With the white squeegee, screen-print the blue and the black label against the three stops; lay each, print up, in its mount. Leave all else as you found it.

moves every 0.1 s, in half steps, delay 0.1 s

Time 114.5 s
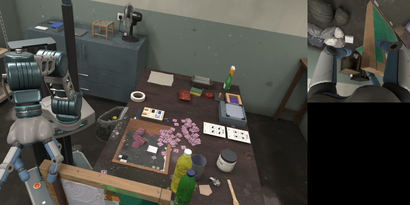C535 R438634343518586451593469479063t500459658i575500657m500541657r376500638e418601440

R527504617494494509500m500499500
R527508620494494509500m500500501
R528514619497494509500m500501501
R526522616497496509500
R527530613500496510500
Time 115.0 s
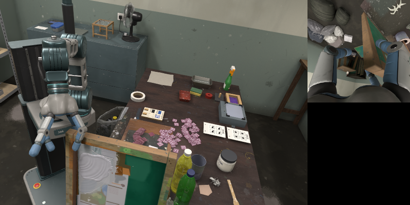C535 R446635373516584448596474487062t500459658i575500657m500540657r376500638e427597476

R527534610501496512500i497500501
R526542608502498511500i494500501
R525548607502500511500i491500502e483502592
R524554602502500511500i489500502
R525560599504502512500i487500502
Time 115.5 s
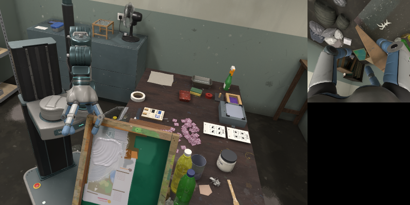C535 R453646402510585448598482490062t500459658i577500657m500541658r376500638e426598505

R523568593504504512500i489500501
R522572589504506512500i493500500
R520578586505508514500i500500499
R519582581506508513500i507500498
R521588576505508511500i512500498
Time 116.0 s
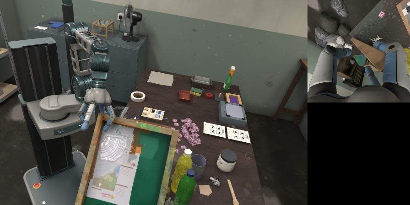C535 R458664427499586449599493486062t500459658i568500658m500541658r376500638e418598517

R520592571506508508500i514500497
R518596565506506505500i510500498
R515600560506504501500i502500501
R515602557498502501500i492500503e545500495
R515604557491502501500e565508496
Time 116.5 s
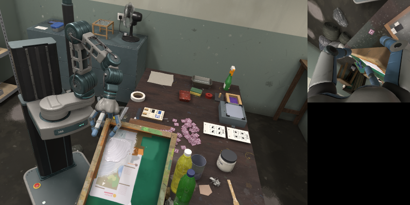C535 R462689446490587452598500481062t500459658i587500654m500541658r376500638e421597515

R515606557482502502500e589520499
R515606553478500503500e615538508
R516600547476500504500i494500502e633556520
R512592543478500503500e631570531
R509584535481500501500e610578541
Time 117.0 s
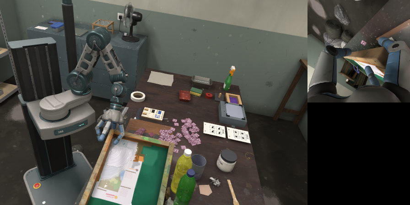C535 R465717461487577438598501480062t500459658i583500656m500541658r376500638e448605517

R507574532484500501500e586582548
R505558525489500502500
R506542520496500501500
R506522520499500498500
R506508527
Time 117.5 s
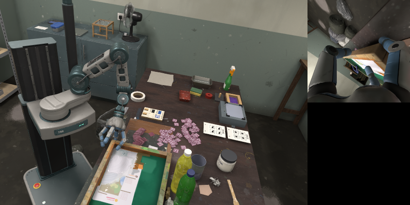C535 R467734468485567427598500480062t500459658i583500656m500541658r376500638e469624529

R505504525
R505502521
R505502514
R504500512
R503492515
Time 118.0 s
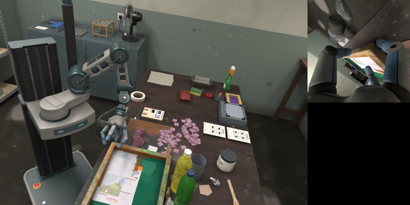C535 R468735474485567427598500480062t500459658i577500658m500541658r376500638e468625534

R504484517i499500500
R502486513i499500500
hold
hold
hold
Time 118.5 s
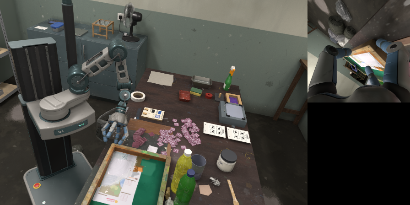C535 R469733477485567427598500480062t500459658i576500658m500541658r376500638e465623536

R503478508509502499500t500499500i545500482m500501500
R512458514519502496500
R541464510529502492500i538500482
R574482505536502492500
R599496500540504492500i506500495
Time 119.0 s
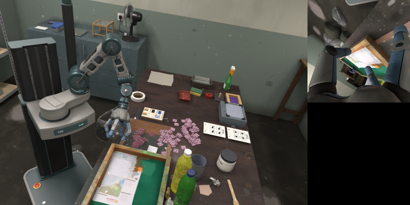C535 R474727480487578439598499479064t500458658i620500641m500541658r376500638e458613530

R604504496539504490500
R605508493539502490500i501500499
R605510493539502490500
R605510493539502490500
R603512495539502490500
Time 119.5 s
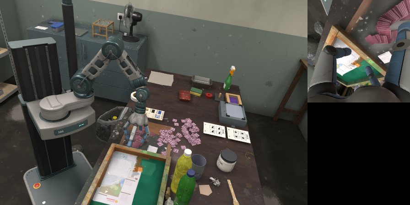C535 R502728480493595470597500476064t500458658i624500638m500541658r376500638e462610512

R601516496539502490500
R594524496536504489500
R565532496526502492500
R536536499515500494500
R514526503508500497500
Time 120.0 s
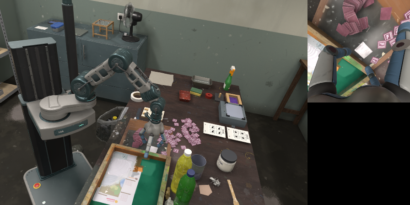C535 R524734480499600498597500474064t500458658i624500638m500541658r376500638e474618496

hold
hold
hold
hold
R501518504
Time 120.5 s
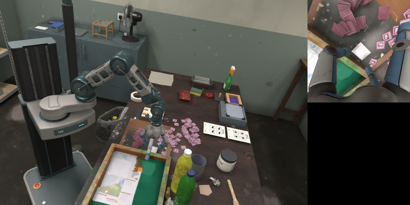C535 R525736480500600500597500474064t500458658i624500638m500541658r376500638e476620494

R501536509
R502544511
R501540509
R501532504
R501524502
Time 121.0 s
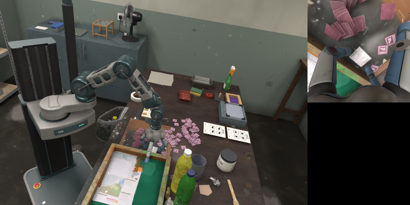C535 R526745482500600500597500474064t500458658i624500638m500541658r376500638e479625494

R500512500
hold
hold
Rt500505500m500495500
hold
Rt500505500m500495500
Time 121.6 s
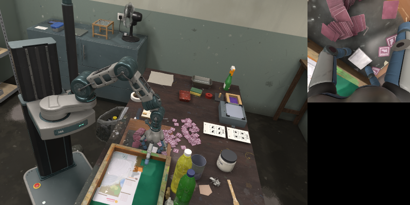C535 R526748482500600500597500474062t500459658i624500638m500541658r376500638e481627493

Rt500505500m500495500
Rt500505500m500495500
Rt500502499m500497499
Rt500505498i497500503m500490497r502500502
Rt500509496i494500505m500485494r506500505
Rt500510496i493500506m500484494r507500506
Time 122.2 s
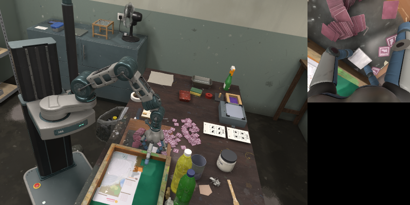C535 R526748482500600500597500474052t500464657i624500638m500536658r376500638e481627493

Rt500511497i493500505m500483494r507500506
Rt500510497i493500505r507500505
Ri493500505r507500505
R500496500i493500505r507500505
R500480500i493500505r507500505
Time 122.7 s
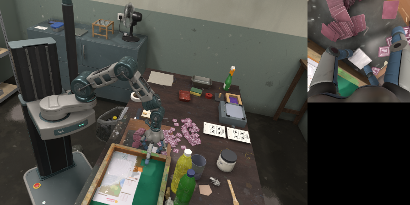C535 R526748482500600500597500474051t500465657i613500646m500535657r387500647e481627493

R496458498500504500500i493500504r507500505
R482438495500514500500i493500504r505500503
R463432489500530500500i492500504r501500501
R438452480500550500500i493500504r499500499
R417478472501566502500
